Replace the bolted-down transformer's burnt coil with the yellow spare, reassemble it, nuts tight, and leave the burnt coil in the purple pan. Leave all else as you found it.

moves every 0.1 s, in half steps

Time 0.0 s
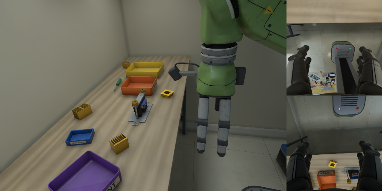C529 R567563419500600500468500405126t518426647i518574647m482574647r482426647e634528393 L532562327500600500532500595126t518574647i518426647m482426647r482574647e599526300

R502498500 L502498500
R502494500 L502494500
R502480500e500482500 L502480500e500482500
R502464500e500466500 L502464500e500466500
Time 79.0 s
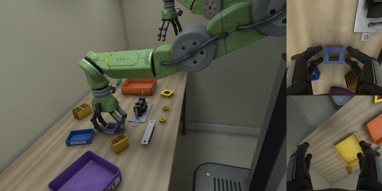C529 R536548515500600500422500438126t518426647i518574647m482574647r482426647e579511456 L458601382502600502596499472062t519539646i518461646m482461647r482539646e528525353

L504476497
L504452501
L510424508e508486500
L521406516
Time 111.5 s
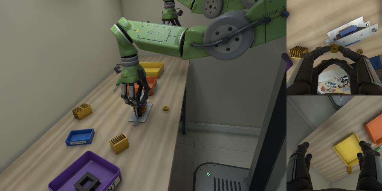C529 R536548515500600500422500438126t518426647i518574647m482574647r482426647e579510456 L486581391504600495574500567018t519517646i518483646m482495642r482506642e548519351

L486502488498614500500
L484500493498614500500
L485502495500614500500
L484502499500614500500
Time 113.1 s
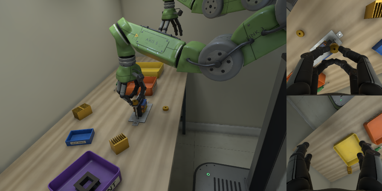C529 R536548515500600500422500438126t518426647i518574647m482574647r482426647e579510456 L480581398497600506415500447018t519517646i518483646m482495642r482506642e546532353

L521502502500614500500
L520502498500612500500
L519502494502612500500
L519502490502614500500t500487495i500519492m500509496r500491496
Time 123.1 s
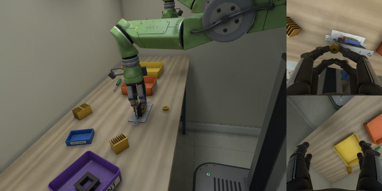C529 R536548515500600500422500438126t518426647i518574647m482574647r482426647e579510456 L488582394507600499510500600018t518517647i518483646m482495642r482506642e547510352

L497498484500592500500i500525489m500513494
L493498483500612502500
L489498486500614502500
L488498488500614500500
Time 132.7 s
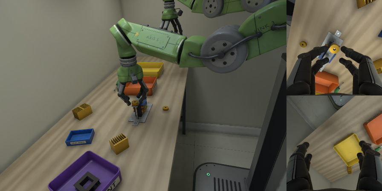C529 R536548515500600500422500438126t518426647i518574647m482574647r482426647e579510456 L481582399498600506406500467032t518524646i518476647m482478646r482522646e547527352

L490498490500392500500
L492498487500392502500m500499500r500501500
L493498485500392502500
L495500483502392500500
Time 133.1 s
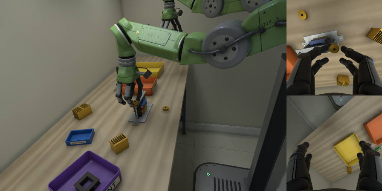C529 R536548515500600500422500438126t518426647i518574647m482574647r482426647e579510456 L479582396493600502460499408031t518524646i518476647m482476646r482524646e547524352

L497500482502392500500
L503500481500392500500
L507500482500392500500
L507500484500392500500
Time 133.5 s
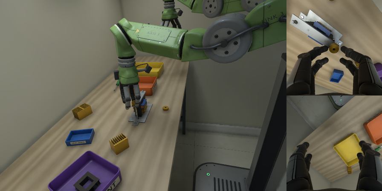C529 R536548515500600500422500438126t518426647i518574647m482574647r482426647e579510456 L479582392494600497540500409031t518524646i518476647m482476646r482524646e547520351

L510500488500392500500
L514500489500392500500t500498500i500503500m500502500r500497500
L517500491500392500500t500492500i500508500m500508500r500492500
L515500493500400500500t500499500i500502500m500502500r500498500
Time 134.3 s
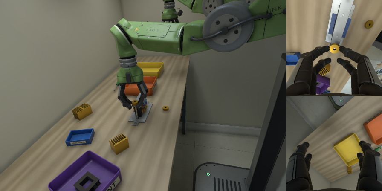C529 R536548515500600500422500438126t518426647i518574647m482574647r482426647e579510456 L483582390500600493600500494024t518520647i518480647m482485646r482515646e547514352

Lt500496499i500505499m500502499r500497499
Lt500489496i500515495m500511495r500489495
Lt500483494i500523491m500519491r500481491
L500500498500508500500t500483493i500524489m500519491r500481491
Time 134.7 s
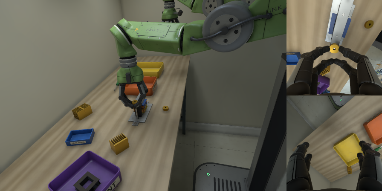C529 R536548515500600500422500438126t518426647i518574647m482574647r482426647e579510456 L483582390500600492600500494019t518517646i518482646m482494642r482505642e547514352

L494500499502550500500i500525489r500487494
L488500502502594500500t500483493m500513494
L487498507500612502500
L490498510500616502500
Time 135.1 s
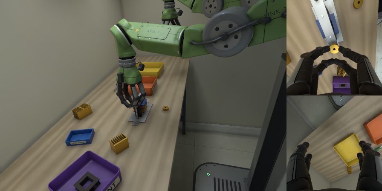C529 R536548515500600500422500438126t518426647i518574647m482574647r482426647e579510456 L480582391496600494580500440018t519517646i518482646m482494642r482505642e547517351

L492500512500618500500
L494500513500618500500
L499498514500618500500
L503498516500616500500
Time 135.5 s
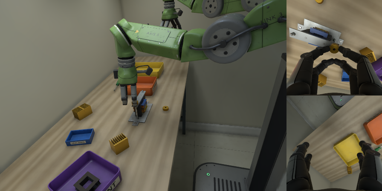C529 R536548515500600500422500438126t518426647i518574647m482574647r482426647e579510456 L478582395493600500493500400018t519517646i518482646m482494642r482505642e547521352

L507500515500616500500
L511500514500618500500
L514498512500618500500
L516498509500618500500
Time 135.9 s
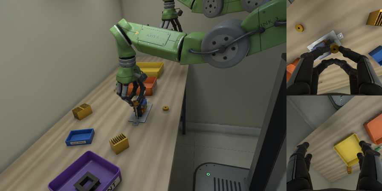C529 R536548515500600500422500438126t518426647i518574647m482574647r482426647e579510456 L480582398496600505418500443018t518517646i518483646m482494642r482505642e547524352

L517500505500618500500
L520500500500618500500t500487495i500518493m500510496r500490496
L520500496500616500500t500496499i500507498m500503499r500497499
L517500495500608500500t500501500i500499500m500499500r500501500
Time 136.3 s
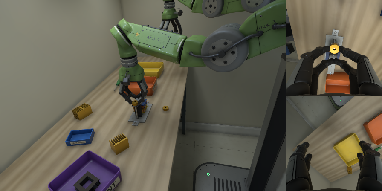C529 R536548515500600500422500438126t518426647i518574647m482574647r482426647e579510456 L484582399502600506404500527020t519518646i518482646m482494643r482506643e547526352

L511500494500568500500i500499500
Lt500501500i500498500m500498500r500502500
Lt500502500i500498500m500498500r500502500
L502498498502500500500t500505500i500494500m500492501r500508501
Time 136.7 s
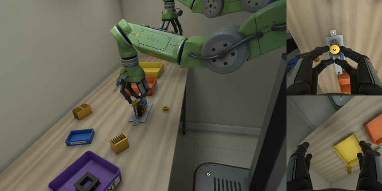C529 R536548515500600500422500438126t518426647i518574647m482574647r482426647e579510456 L485582398503600506411500546024t519520646i518480646m482492643r482508643e547527352

Lt500507500m500487502r500513502e494522501
Re500498500 L502498498500500500500t500504500i500496500m500487503r500513503e494522503
Lt500501500m500490502r500510502
Lm500494502r500506502
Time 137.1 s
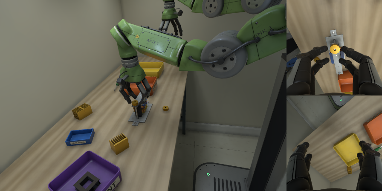C529 R536548515500600500422500438126t518426647i518574647m482574647r482426647e579509456 L485582398503600506411500546034t519526647i518475646m482479645r482521646e547530352

L502494500r500504501
L506480501500496500500m500498501
L513466504500486500500
L524470508498454498500
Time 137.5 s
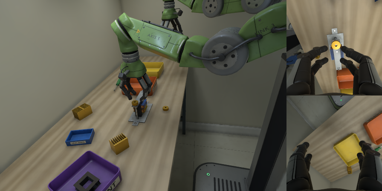C529 R536548515500600500422500438126t518426647i518574647m482574647r482426647e579509456 L487577399502600506407500537034t519525647i518475646m482476647r482525646e547528352

L534484510496418499500
L541492513496400499500
L546496516498396500500
L548500516498396500500
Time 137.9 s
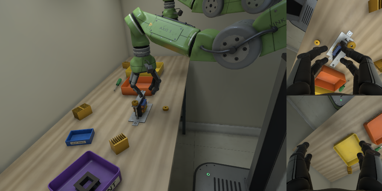C529 R536548515500600500422500438126t518426647i518574647m482574647r482426647e579509456 L496576403498600504407500464034t519525647i518475646m482475647r482525646e553525350

L548502516500394500500
L544502516500394502500
L541508515502396502500
L541520513502406502500
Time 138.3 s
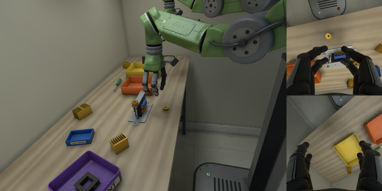C529 R536548515500600500422500438126t518426647i518574647m482574647r482426647e579509456 L505578406495600501459499409034t519525647i518475646m482475647r482525646e558521347

L537532511502420502500
L528542507502446502500
L515542503502474502500
L506526501
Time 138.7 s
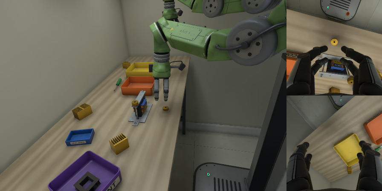C529 R536548515500600500422500438126t518426647i518574647m482574647r482426647e579509456 L510586408493600500492499400034t519525647i518475646m482475647r482525646e560522346

L502508500
hold
hold
L499520496e500496500
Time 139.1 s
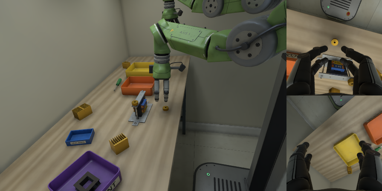C529 R536548515500600500422500438126t518426647i518574647m482574647r482426647e579509456 L510587408493600500492500400034t519525647i518475646m482475647r482525646e560523346

L497542496
L497552496
L498550498t500497500i500502500m500503500r500497500
L500538498t500492500i500508500m500509500r500492500
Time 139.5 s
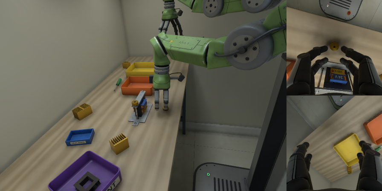C529 R536548515500600500422500438126t518426647i518574647m482574647r482426647e579509456 L509597408493600500492499400033t519524647i518475646m482476647r482524646e559525347

L502524498t500489500i500511500m500511500r500489500
L502514498t500497499i500504499m500504499r500496499
Lt500494497i500510496m500510496r500490496
Lt500488494i500519492m500517492r500483492
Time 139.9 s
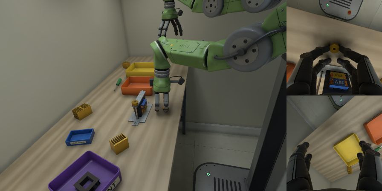C529 R536548515500600500422500438126t518426647i518574647m482574647r482426647e579509456 L509601408493600500492500400021t519518646i518481646m482485646r482515645e559526347

Lt500484493i500523490m500521490r500480490
L502494498t500485494i500522491m500514493r500486494
L502476498t500483494i500523491m500511495r500489496
L502452500
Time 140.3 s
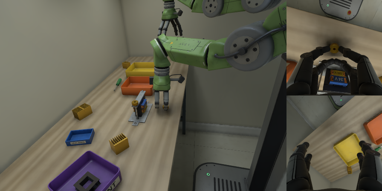C529 R536548515500600500422500438126t518426647i518574647m482574647r482426647e579509456 L509599408493600500492500400018t519517646i518483645m482495642r482506642e560525346

L502422500500498500500r500489495
L500402500500492500500i500524490e498478500
L491414504502470498500e490492512
Re500500500 L483440509503446495500e482500522
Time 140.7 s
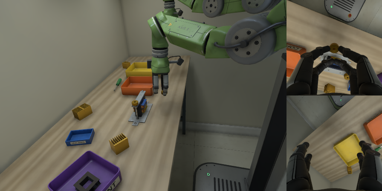C529 R536548515500600500422500438126t518426647i518574647m482574647r482426647e579509456 L508579409493600501508501400018t519517646i518482646m482494642r482506642e559522347

L481466510503422495500e478494524
L485484509503406495500e480492522
L485492509503400495500e482492522
L485496507501398496500e479490520
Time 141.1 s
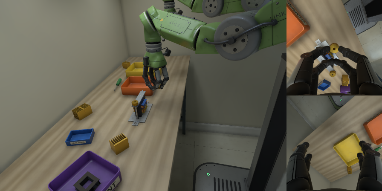C529 R536548515500600500422500438126t518426647i518574647m482574647r482426647e579509456 L504576411497600499571501429018t519517646i518482646m482494642r482506642e555520351

L483496509501398496500e480492522
L484498511501398496500e480494522
L481498510499398496500e479490520
L481498510498398498500e479486520
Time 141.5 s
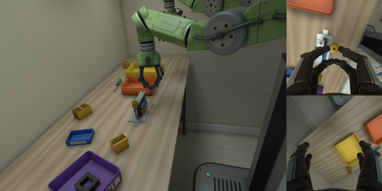C529 R536548515500600500422500438126t518426647i518574647m482574647r482426647e579509456 L501576413501600498599499490018t519517646i518482646m482494642r482506642e550518356

L482500512498398498500e479492520
L482500512498398498500e477490521
L483498509496402499500
L485496509496408499500
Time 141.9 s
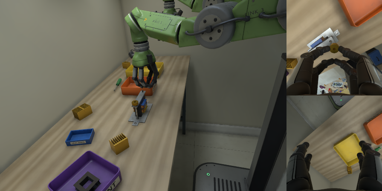C529 R536548515500600500422500438126t518426647i518574647m482574647r482426647e579509456 L496576417505600497573499568018t519517646i518482646m482494642r482506642e546515361

L489498506496428499500
L493498503496452501500
L496498501498474502500
hold
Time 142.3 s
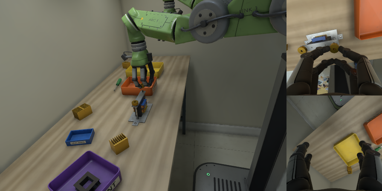C529 R536548515500600500422500438126t518426647i518574647m482574647r482426647e580509456 L495576418506600496548501588018t519517646i518482646m482494642r482506642e543512363

L502498498502500500500
hold
hold
L502508498500496500500e498494502
